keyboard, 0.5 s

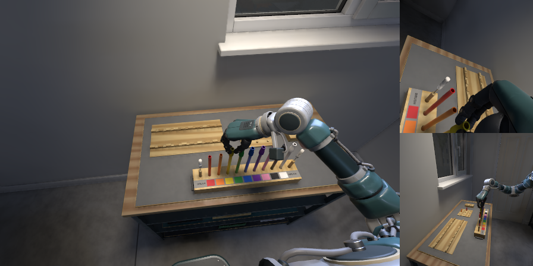R 107 496 316, -4 100 3, -94 -5 35, 4, tips 14 37 124, 24 55 126, 6 58 125, -10 43 56, -22 42 51. Base. Head -10 52. Camera 716, 0 79 61, 100 0 0

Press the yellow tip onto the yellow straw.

> a1 f2 k2 l1 x4
